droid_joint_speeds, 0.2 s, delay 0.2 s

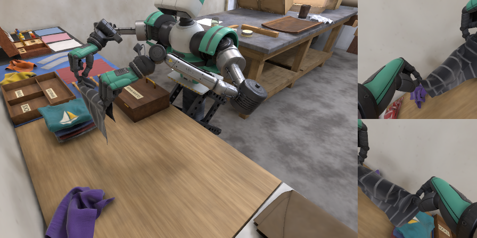R joints 97 41 -73 113 43 -74 67, 577 -39 280, 38 14 -91, 91 12 40, 0, tips 16 42 123, 17 54 124, 7 45 63, -10 43 56, -22 42 51. L joints 75 59 -47 116 55 -63 41, 581 170 278, 37 -19 -91, -89 21 -41, 0, tips 10 -45 122, 19 -49 124, 7 -46 62, -10 -44 56, -22 -42 51. Torso joints 226. Base. Camera 778 719 641, -53 -57 -63, -73 68 0

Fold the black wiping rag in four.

[0.00, 0.00, 0.00, 0.00, 0.00, 0.00, 0.00, 1.00, 0.000, 0.000, 0.000, 0.000, 0.000, 0.000, 0.000, 0.000, 0.000, 0.000, 0.000, 0.000, 0.000, 0.000, 0.000, 0.00, 0.00, 0.00, 0.00, 0.00, 0.00, 0.00, 1.00, 0.000, 0.000, 0.000, 0.000, 0.000, 0.000, 0.000, 0.000, 0.000, 0.000, 0.000, 0.000, 0.000, 0.000, 0.000, 0.000, 0.000, 0.000, 0.00]
